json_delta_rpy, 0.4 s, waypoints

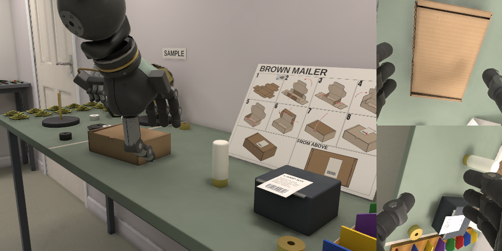R 454 -295 177, 47 35 -81, 60 54 59, 55, tips 0 -37 145, 23 35 147, 0 35 146, -23 35 147. L 524 196 181, 0 0 -100, 88 48 0, 100, tips 0 59 145, 23 -58 147, 0 -58 146, -23 -58 146. Base. Camera 245 -793 322, 46 86 -23, 88 -48 0

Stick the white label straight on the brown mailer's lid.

{"right": {"position": {"x": 109.9, "y": -80.2, "z": -26.8}, "rotation": {"roll": 9.5, "pitch": -7.6, "yaw": -25.8}, "thumb": {"thumb_x": 0.0, "thumb_y": -0.3, "thumb_z": 0.3}, "index": {"index_x": 0.0, "index_y": -0.8, "index_z": 0.0}, "middle": {"middle_x": 0.0, "middle_y": -0.4, "middle_z": 0.0}, "ring": {"ring_x": 0.0, "ring_y": -0.8, "ring_z": 0.0}}, "left": {"position": {"x": 51.3, "y": 75.3, "z": -0.2}, "rotation": {"roll": -0.3, "pitch": 0.0, "yaw": 10.5}, "thumb": {"thumb_x": 0.0, "thumb_y": -0.4, "thumb_z": 0.6}, "index": {"index_x": 0.0, "index_y": 0.0, "index_z": -0.2}, "middle": {"middle_x": 0.0, "middle_y": -0.1, "middle_z": -0.1}, "ring": {"ring_x": 0.0, "ring_y": -0.1, "ring_z": -0.1}}, "base": {"forward": -0.1, "left": 0.0, "turn_left": 0.0}}
